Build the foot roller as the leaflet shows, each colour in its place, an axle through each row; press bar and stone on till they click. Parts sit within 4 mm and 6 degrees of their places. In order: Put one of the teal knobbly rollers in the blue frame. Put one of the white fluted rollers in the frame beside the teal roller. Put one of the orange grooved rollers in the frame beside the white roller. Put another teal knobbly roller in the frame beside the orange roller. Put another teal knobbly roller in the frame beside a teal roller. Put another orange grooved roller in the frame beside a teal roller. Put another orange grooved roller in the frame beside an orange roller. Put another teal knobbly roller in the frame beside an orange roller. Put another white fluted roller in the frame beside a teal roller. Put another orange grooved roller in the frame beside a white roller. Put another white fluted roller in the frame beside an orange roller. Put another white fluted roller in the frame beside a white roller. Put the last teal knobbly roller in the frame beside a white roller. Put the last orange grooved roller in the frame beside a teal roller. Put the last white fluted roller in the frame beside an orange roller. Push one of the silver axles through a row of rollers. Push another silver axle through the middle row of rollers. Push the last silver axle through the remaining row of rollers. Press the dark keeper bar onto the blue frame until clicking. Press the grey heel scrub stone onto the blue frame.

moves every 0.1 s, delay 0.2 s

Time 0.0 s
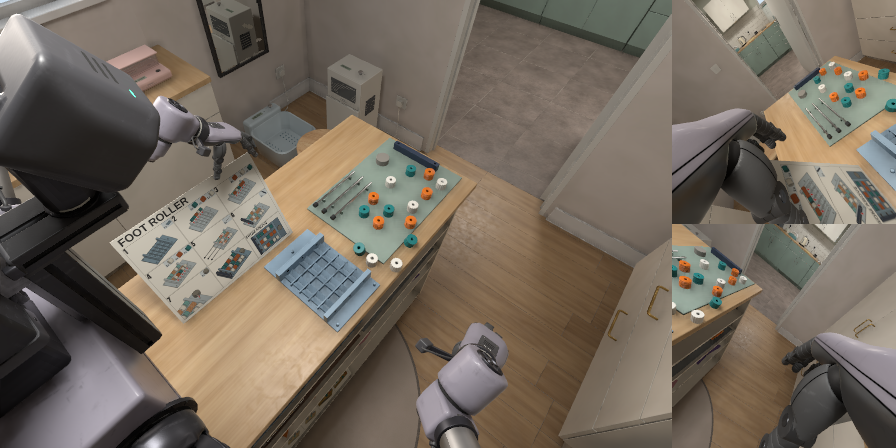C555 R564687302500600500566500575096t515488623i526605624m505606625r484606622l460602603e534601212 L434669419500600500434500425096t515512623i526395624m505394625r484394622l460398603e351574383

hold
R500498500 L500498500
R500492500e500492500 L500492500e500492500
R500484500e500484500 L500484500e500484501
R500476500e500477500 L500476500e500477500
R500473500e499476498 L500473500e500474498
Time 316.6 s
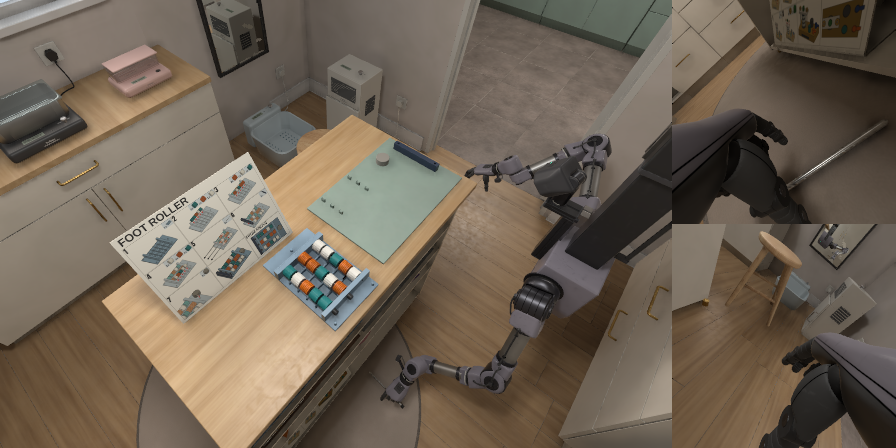C555 R679846560500600500424500565096t515488623i526605624m505606625r484606622l460602603e770759532 L563949333501600499573500568061t515507624i525404626m505457575r489460566l473463559e650860331

L499503501i500510488
L499503500t500499496i500509487
L498503501t500495492i499509491
L498502501t500492488i499509496
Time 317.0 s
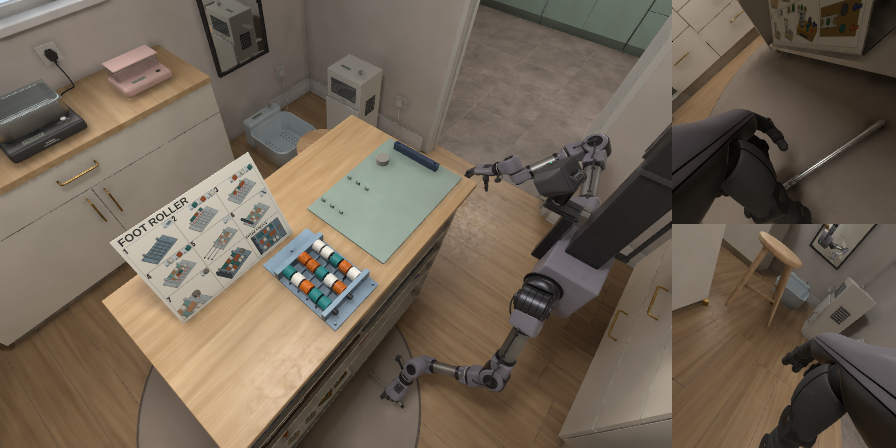C555 R679846560500600500424500565096t515488623i526605624m505606625r484606622l460602603e770759532 L563950334500600500573500568043t515496625i524419616m505457575r489460566l473463559e649861332

L498502501t500491486i499510499
L499502500t500491491i499511500
L500502500t500490495i500505500
Lt500489499i500504500
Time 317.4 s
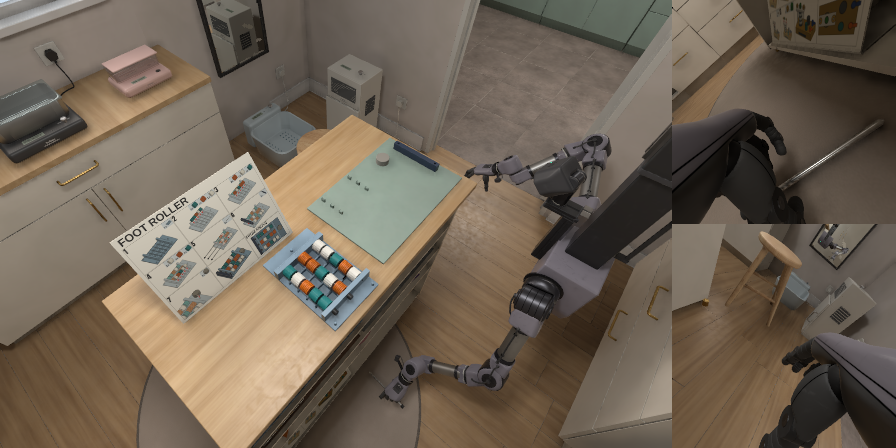C555 R679846560500600500424500565096t515488623i526605624m505606625r484606622l460602603e770759532 L562951334500600500573500568027t516486611i523431609m505457575r489460566l473463559e649861333

Lt500490500
Lt500500499m500500499
Lt500501499i500504499m500500497r500500498l500499498
Lt500502500i500501500m500500499r500500501l500499500
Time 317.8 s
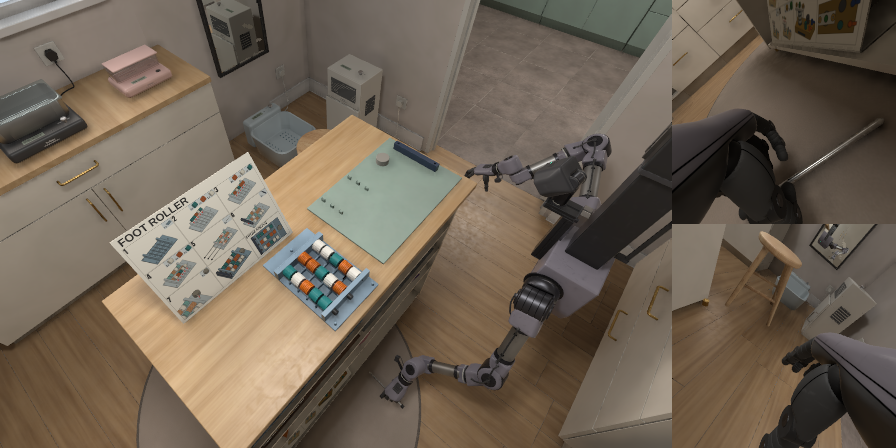C555 R679846560500600500424500565096t515488623i526605624m505606625r484606622l460602603e770759532 L562952334500600500573500568012t516473609i522437610m505457575r489460566l473463559e649861333

Lt500497500i500499500m500500501l500500501
Lt500496500
Lt500499500i500499500
Lt500498499i500503499m500500499r500500499l500500499
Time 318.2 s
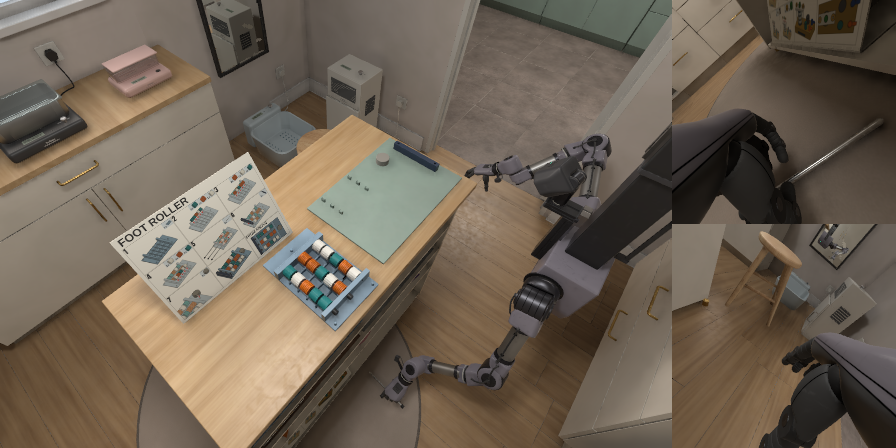C555 R679846560500600500424500565096t515488623i526605624m505606625r484606622l460602603e770759532 L562952334500600500573500568012t516474608i522437609m505457574r489460566l473462559e649861333

Lt500499500i500500501m500499500r500501500l500500499
Li500501500m500499500
Lt500498501i500498501m500500501
Li500499500l500500501
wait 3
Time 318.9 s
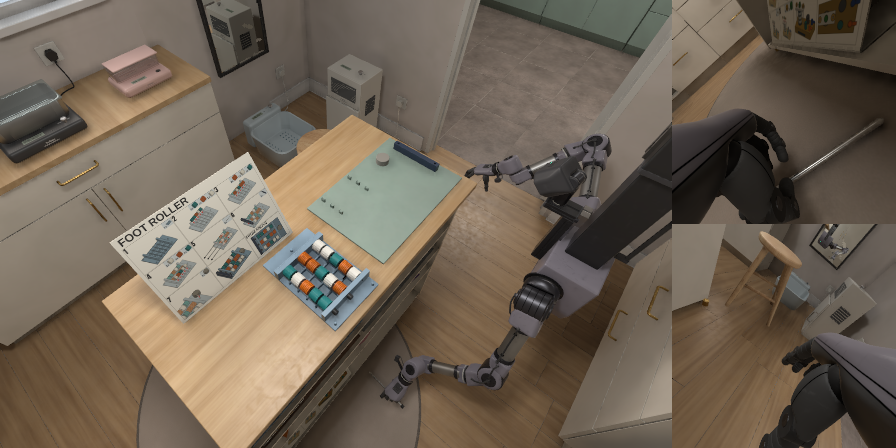C555 R679846560500600500424500565096t515488623i526605624m505606625r484606622l460602603e770759532 L562952334500600500573500568009t516470609i522437610m505456575r489460566l473462560e649861333

L500502501500496500500
L500505501500493500500
L499507501500491500500
L500507501500490500500
L500506501500492500500
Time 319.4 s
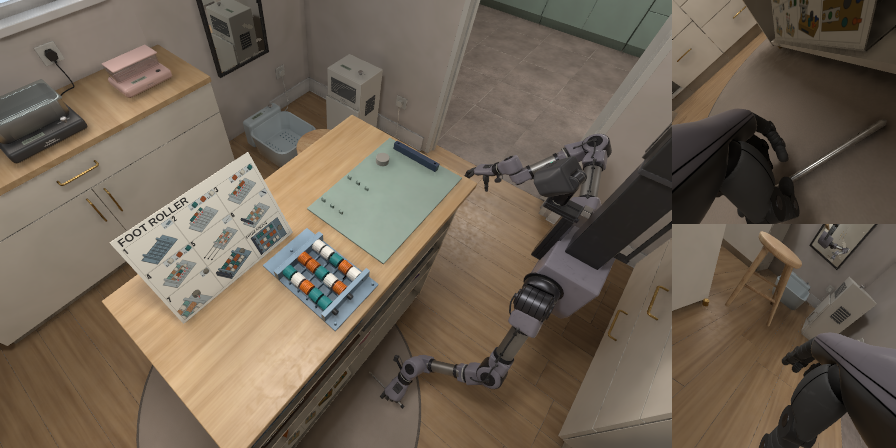C555 R679846560500600500424500565096t515488623i526605624m505606625r484606622l460602603e770759532 L562953334500600500569500573009t516470609i522437610m505456575r489460566l473462560e647863337

L500506500500494500500
L500507500
L500506500
L500504501
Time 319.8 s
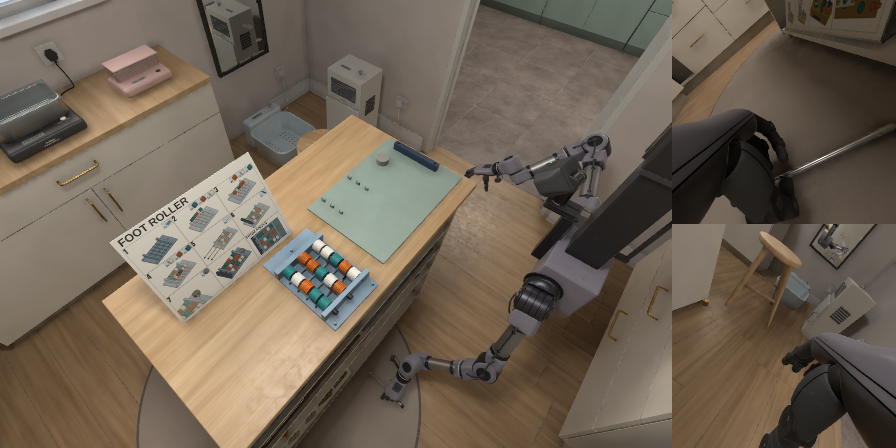C555 R679846560500600500424500565096t515488623i526605624m505606625r484606622l460602603e770759532 L562956334500600500561500580009t516470609i522437610m505456575r489460566l473462560e645864341

L500501500
hold
hold
hold
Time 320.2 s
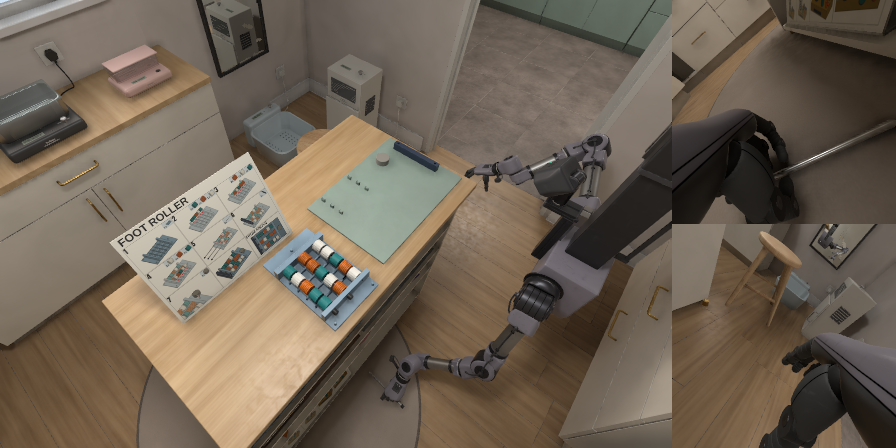C555 R679846560500600500424500565096t515488623i526605624m505606625r484606622l460602603e770759532 L562957335500600500561500580009t516470609i522437610m505456575r489460566l473462560e645864342

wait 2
L500501500
hold
L500502500
hold
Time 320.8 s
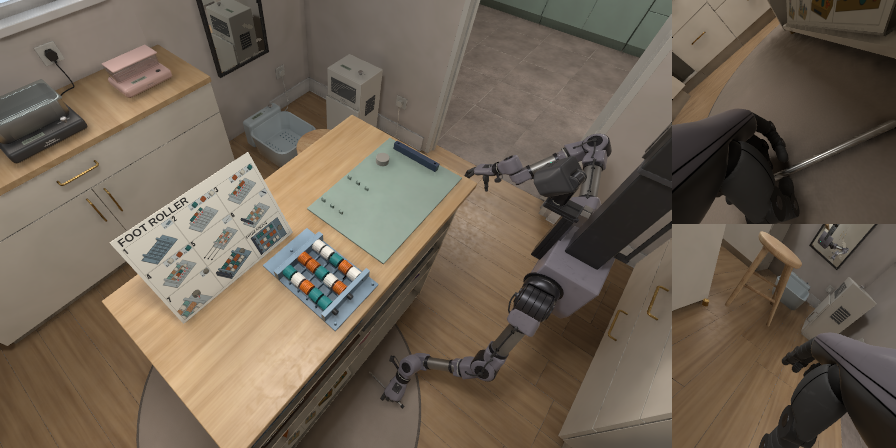C555 R679846560500600500424500565096t515488623i526605624m505606625r484606622l460602603e770759532 L562957335500600500561500579009t516470609i522437610m505456575r489460566l473462560e645864342

hold
hold
Lt500497500i500504500
Lt500495500i500505500
Li500505500
